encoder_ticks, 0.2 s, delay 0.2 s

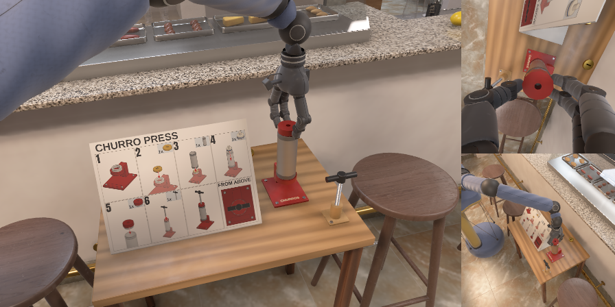R joints -7 118 -36 66 -59 42 66, 404 -1093 246, 1 1 -100, 100 8 1, 46, tips 0 -38 176, 15 32 179, -15 30 178. Torso joints 640. Base. Camera -351 -673 758, 78 -25 -57, -34 -94 -5
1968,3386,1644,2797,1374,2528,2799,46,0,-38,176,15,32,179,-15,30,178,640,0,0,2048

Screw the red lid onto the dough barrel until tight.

1977,3374,1662,2791,1335,2507,2893,31,0,-28,174,15,20,176,-15,18,175,640,0,0,2048
